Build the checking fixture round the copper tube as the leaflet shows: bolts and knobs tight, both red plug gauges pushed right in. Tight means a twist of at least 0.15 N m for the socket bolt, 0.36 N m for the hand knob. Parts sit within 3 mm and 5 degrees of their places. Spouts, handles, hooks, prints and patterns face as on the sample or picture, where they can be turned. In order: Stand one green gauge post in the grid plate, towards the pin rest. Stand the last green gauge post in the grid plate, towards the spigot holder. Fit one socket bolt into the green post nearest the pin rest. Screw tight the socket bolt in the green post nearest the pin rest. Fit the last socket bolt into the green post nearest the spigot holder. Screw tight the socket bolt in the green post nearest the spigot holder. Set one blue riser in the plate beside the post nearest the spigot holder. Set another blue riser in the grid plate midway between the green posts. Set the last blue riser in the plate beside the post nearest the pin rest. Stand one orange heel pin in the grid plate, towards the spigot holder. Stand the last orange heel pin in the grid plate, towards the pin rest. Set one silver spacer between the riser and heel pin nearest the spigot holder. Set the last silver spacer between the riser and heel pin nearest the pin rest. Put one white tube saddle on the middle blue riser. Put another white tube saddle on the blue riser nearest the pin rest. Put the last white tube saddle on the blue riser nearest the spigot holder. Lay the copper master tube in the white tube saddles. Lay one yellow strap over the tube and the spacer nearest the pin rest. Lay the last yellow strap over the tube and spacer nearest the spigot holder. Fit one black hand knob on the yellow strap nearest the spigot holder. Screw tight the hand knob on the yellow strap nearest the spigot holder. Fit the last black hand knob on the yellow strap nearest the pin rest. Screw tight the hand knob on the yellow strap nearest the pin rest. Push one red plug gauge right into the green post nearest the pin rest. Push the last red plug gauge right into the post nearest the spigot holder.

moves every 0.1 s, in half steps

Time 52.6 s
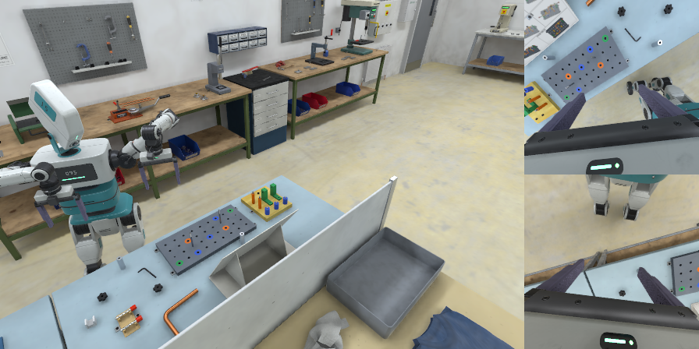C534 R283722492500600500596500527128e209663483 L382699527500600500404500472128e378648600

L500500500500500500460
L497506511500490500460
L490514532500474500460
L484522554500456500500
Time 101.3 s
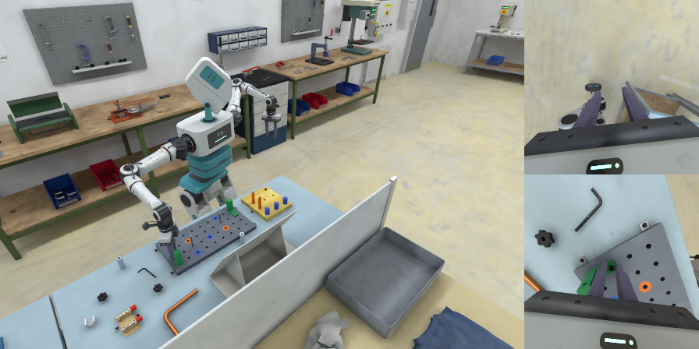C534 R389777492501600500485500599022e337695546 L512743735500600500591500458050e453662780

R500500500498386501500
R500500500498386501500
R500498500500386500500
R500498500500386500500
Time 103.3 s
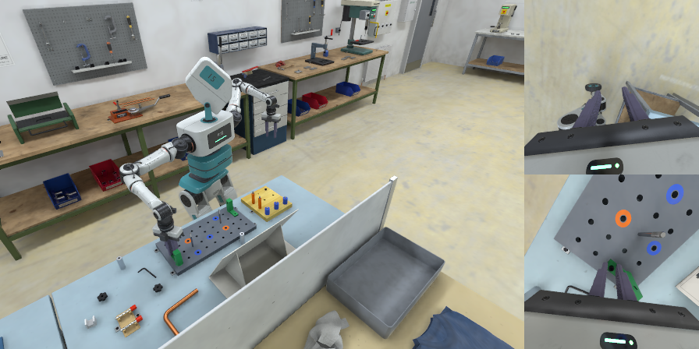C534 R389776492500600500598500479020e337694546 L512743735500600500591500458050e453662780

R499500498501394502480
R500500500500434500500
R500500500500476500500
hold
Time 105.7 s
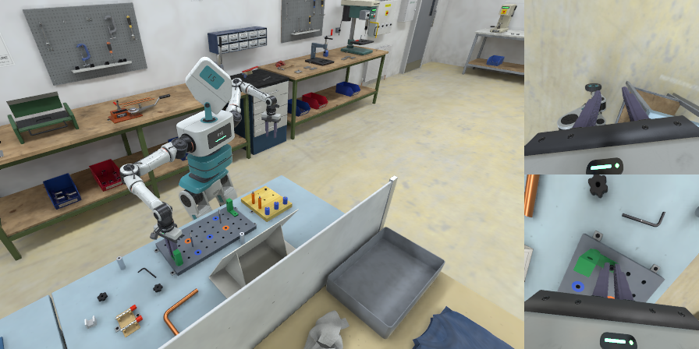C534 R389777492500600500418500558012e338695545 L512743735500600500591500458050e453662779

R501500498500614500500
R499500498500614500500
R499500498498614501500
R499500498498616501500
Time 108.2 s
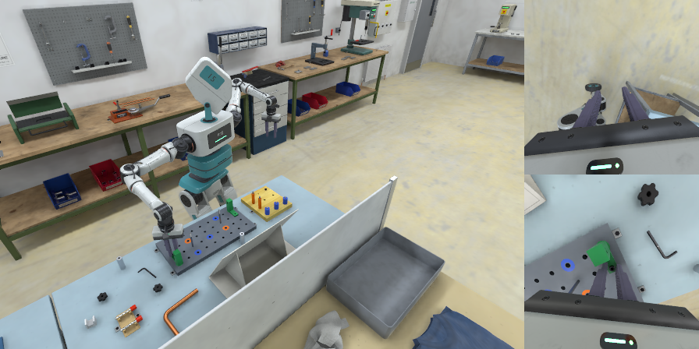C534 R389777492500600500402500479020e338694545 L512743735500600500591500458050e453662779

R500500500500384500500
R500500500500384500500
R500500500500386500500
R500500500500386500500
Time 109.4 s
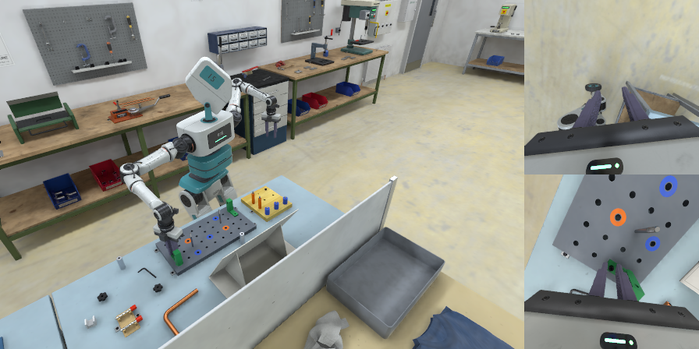C534 R389777492500600500595500469020e338694545 L512743735500600500591500458050e453662779

R500500500500392500480
R500500500500434500500
R500500500500478500500
hold
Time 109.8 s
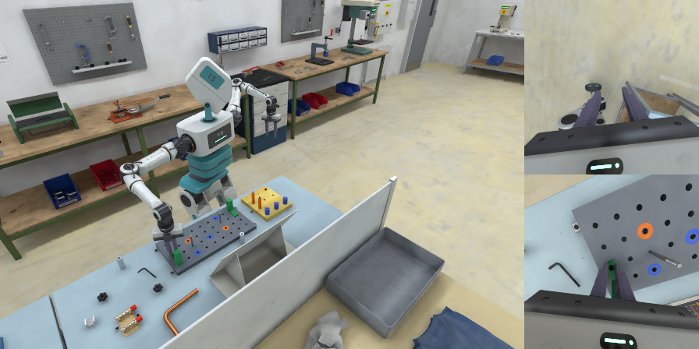C534 R389777492500600499598500520012e337693546 L512743735500600500591500458050e453662779

hold
hold
R500500500500508500500
R500500500500548500500
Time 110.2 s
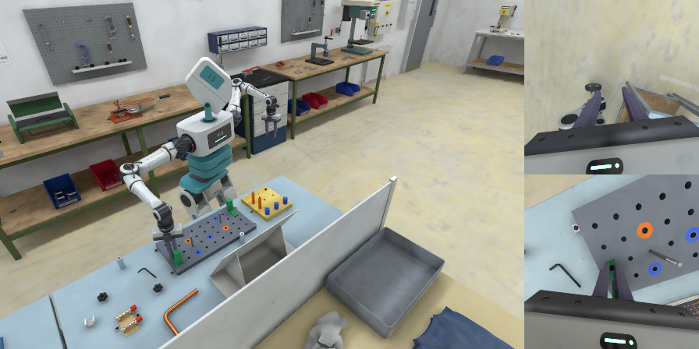C534 R389777492500600499599500513012e337693546 L512743735500600500591500458050e453662779

R500500500502590499500
R502500499502610499500
R502500499500614500500
R502500499500616500500
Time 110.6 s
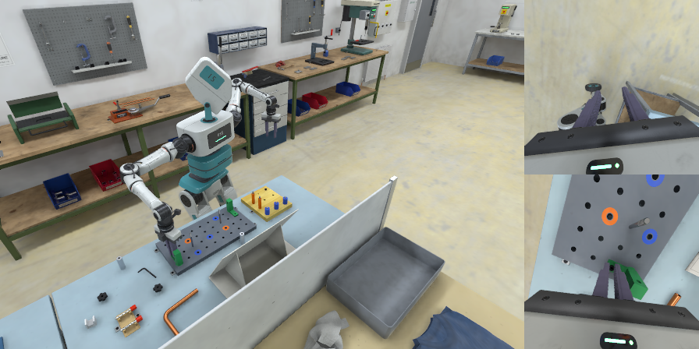C534 R388777492500600500577500436012e338694545 L512743735500600500591500458050e453662779

R502500499500616500500
R502500499500614500500e498504501
R502500499499614498500
R502500499499614498500
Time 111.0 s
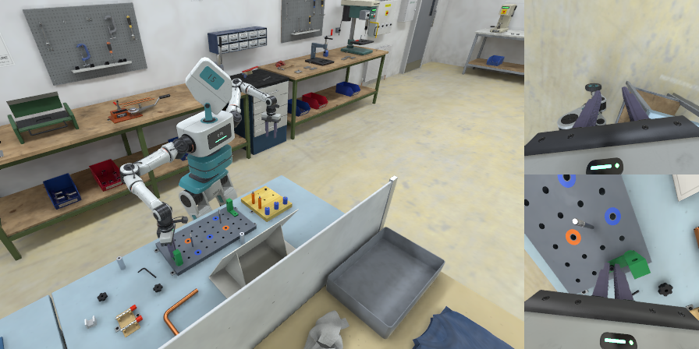C534 R388777492500600500500500400012e338694545 L512743735500600500591500458050e453663779

R502500499500614500500
R502500499500616500500
R502500499500616500500
R502500499498614501500
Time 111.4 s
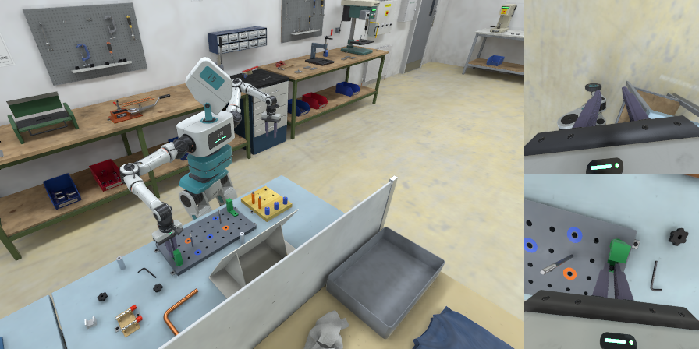C534 R388777492500600500431500428012e338694545 L512743735500600500591500458050e453663779

R502500499498614501500
R502500499499616498500
R501500498499616498500
R501500498500614500500
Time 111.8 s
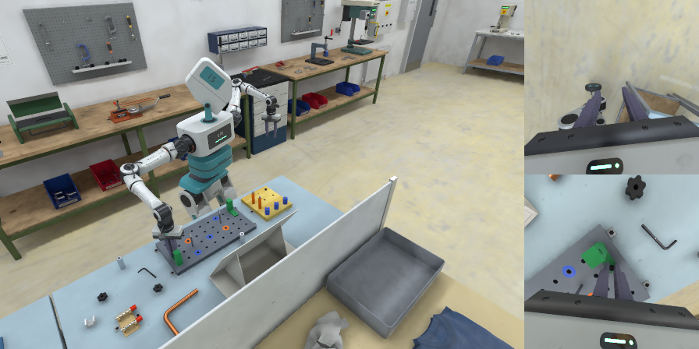C534 R389777492500600500401500517012e338694545 L512743735500600500591500458050e453663779

R501500498500614500500
R501500498498616501500
R501500498498616501500
R501500498500614500500
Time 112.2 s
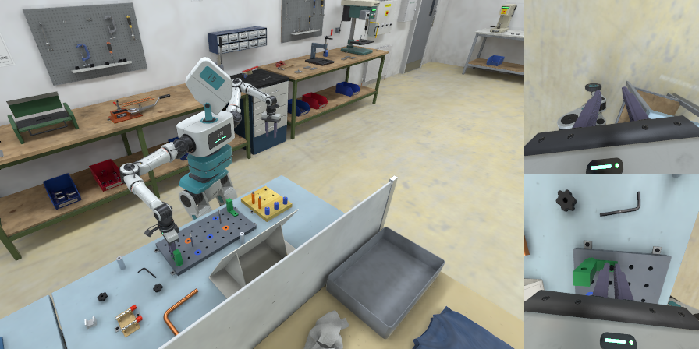C534 R389777492500600500440500580012e338694545 L512743735500600500591500458050e453663779

R499500498499614498500
R500500500499616498500
R500500500500608500500
R500500500500566500500
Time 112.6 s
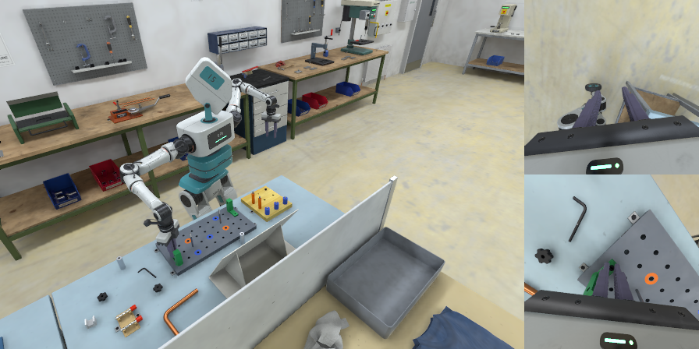C534 R389777492500600500527500596012e338693545 L512743735500600500591500458050e453663779

R500500500500522500500
R500500500500504500500
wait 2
R500500500500500500510
R500500500500500500508
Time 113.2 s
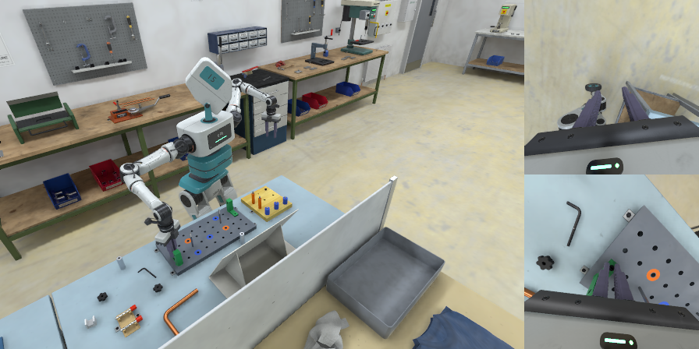C534 R389777492500600500531500595012e338693545 L512743735500600500591500458050e453663779

hold
hold
R500500500500492500500
R500500500500452500500
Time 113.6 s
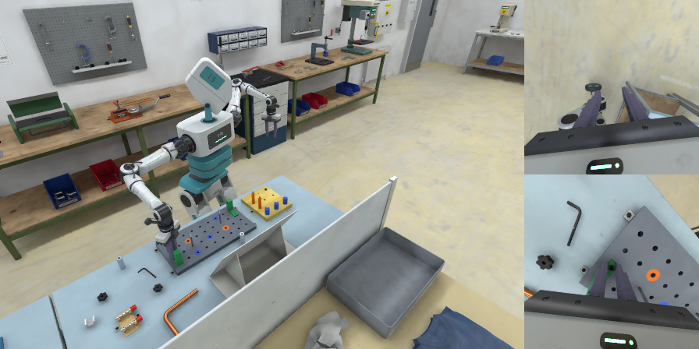C534 R389777492500600500529500596020e338693545 L512743735500600500591500458050e453663779

R500500500500408500500
R500500500500388500500
R500500500500386500500
R500500500500386500500
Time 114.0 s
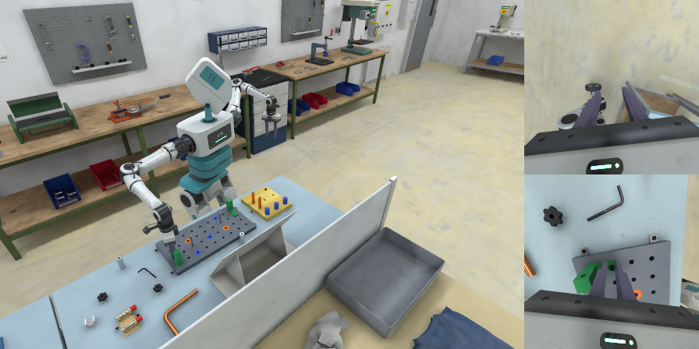C534 R389777492500600500454500589020e338693545 L512743735500600500591500458050e453663779

R500502500498384501500
R500502500498384501500
R500500500500386500500
R500500500500386500500
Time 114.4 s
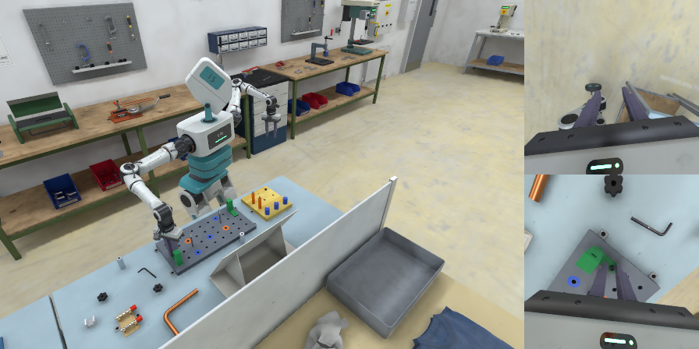C534 R389777492500600500402500522020e338693545 L512743735500600500591500458050e453663779

R500500500500386500500
R500498500500384500500
R500500500500384500500
R500500500500386500500
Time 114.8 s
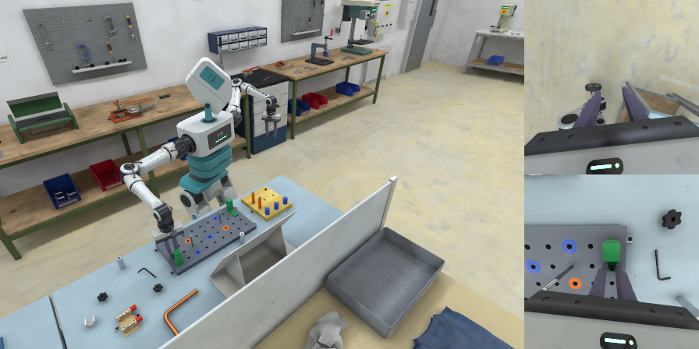C534 R389777492500600500421500439020e338693545 L512743735500600500591500458050e453663779

R500500500500386500500
R500500500500386500500
R500500500500386500500
R500500500500384500500
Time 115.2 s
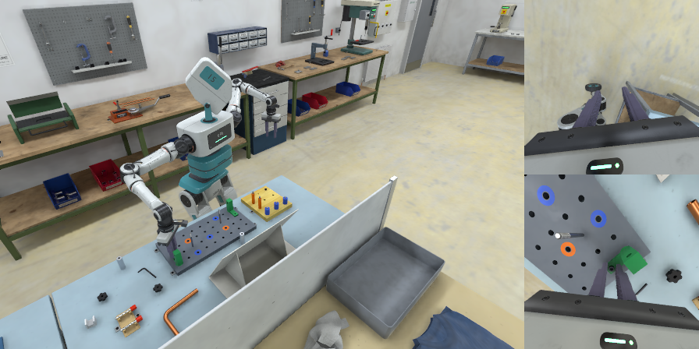C534 R389777492500600500495500400020e338693545 L512743735500600500591500458050e453663779

R500500500500384500500
R500500500500386500500
R500500500500386500500
R500500500500386500500
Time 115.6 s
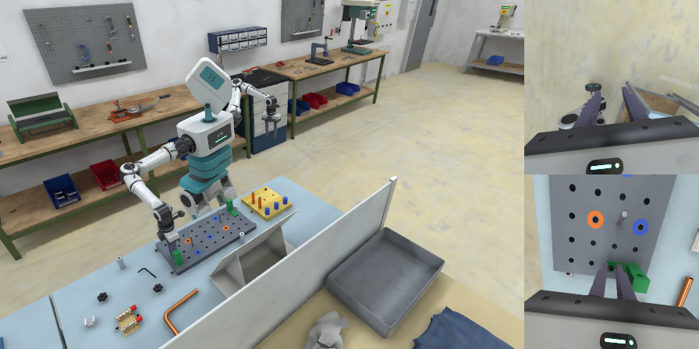C534 R389777492500600500573500432020e338693545 L512743735500600500591500458050e453663779

R500500500500386500500
R500500500500384500500
R500500500500392500480
R498500501500434500500
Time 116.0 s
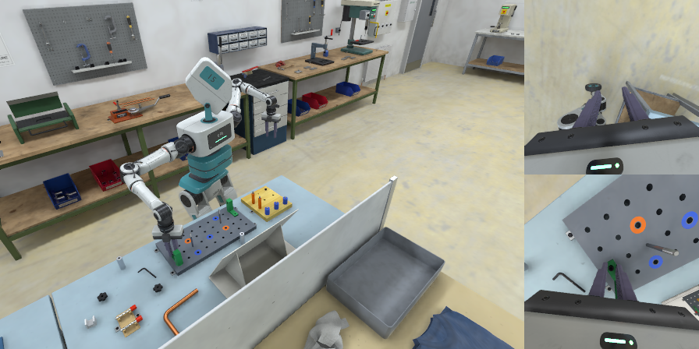C534 R389777492500600500600500510020e338693545 L512743735500600500591500458050e453663779

R498500499500478500500
R500500500
hold
hold
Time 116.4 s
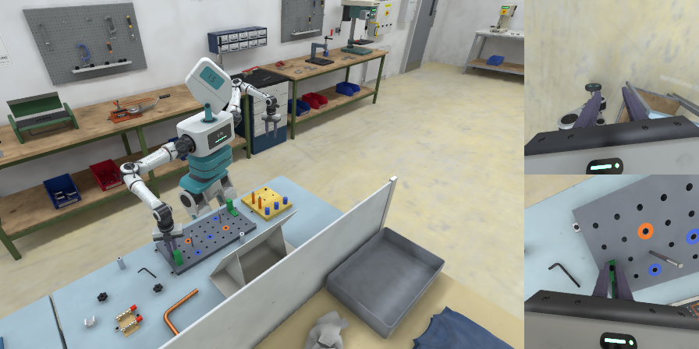C534 R389777492500600500598500519012e338693545 L512743735500600500591500458050e453663779

R500500500500508500500
R500500500500548500500
R500500500500590500500
R502500499500610500500
